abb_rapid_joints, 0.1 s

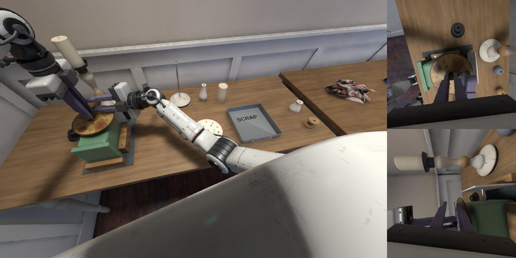R joints 39 -11 -24 63 -111 43 41, 628 194 182, 42 89 -16, -25 -5 -97, 30. L joints 89 28 -79 66 -95 99 -64, 581 208 183, 0 0 -100, 98 -19 0, 14. Torso joints 354. Base. Head -22 54. Camera 138 -27 534, 54 -22 -81, -37 -93 0
T_ROB_R: MoveAbsJ [39.3,-11.3,-24.5,62.7,-111.1,43.0,41.3], vmax, fine, tool0;
T_ROB_R: g_MoveTo 29.9;
T_ROB_L: MoveAbsJ [89.1,28.4,-79.4,65.8,-94.8,98.8,-63.8], vmax, fine, tool0;
T_ROB_L: g_MoveTo 13.9;
Set_torso [354.3];
Set_base [0.0,0.0,0.0];
Set_head [-22.0,54.1];

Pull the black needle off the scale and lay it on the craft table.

T_ROB_R: MoveAbsJ [39.9,-11.4,-24.3,62.0,-111.2,43.0,46.5], vmax, fine, tool0;
T_ROB_L: MoveAbsJ [89.5,28.1,-79.3,65.3,-94.7,99.3,-64.0], vmax, fine, tool0;
T_ROB_L: g_MoveTo 0.0;
